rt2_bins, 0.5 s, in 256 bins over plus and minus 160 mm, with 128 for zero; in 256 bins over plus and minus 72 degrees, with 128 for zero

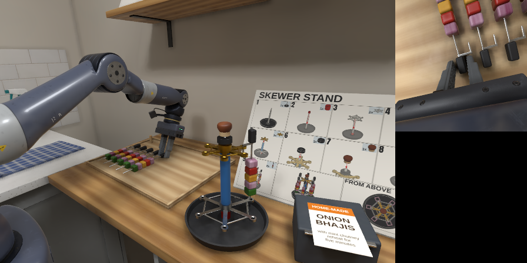R 617 119 939, -43 0 -90, 0 100 -1, 24. Base. Camera 103 -505 1272, 72 63 -30, 64 -76 -5

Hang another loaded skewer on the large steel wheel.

0 128 128 128 129 128 128 239 128 128 128
